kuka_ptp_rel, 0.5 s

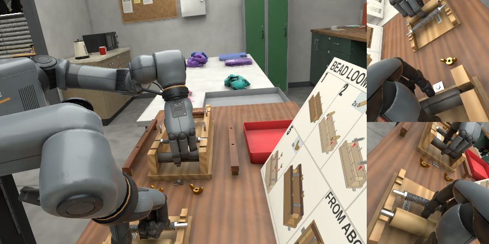R joints 43 86 -39 95 123 -72 -60, 544 -352 34, -1 0 -100, 26 97 0, 19, tips 17 22 123, 26 70 125, 6 44 75, -13 40 67. L joints 71 27 -52 89 74 -81 -7, 577 -75 56, 0 21 -98, -24 95 20, 17, tips 17 -23 124, 26 -69 125, 6 -44 75, -13 -40 67. Torso joints 542. Camera 687 -702 370, -14 93 -34, 99 11 -10

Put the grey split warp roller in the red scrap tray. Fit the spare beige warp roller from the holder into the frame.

R: GRIP(8.7)
R: SET_thumb({thumb_x 0.1, thumb_y 3.7, thumb_z 0.0})
R: SET_index({index_x -0.5, index_y -4.1, index_z -0.2})
L: GRIP(0.0)
L: SET_thumb({thumb_x 0.9, thumb_y -4.6, thumb_z -1.3})
L: SET_index({index_x -0.1, index_y 8.5, index_z -1.9})
L: SET_middle({middle_x 0.0, middle_y 0.0, middle_z -1.1})
L: SET_ring({ring_x 0.0, ring_y 0.0, ring_z -1.1})
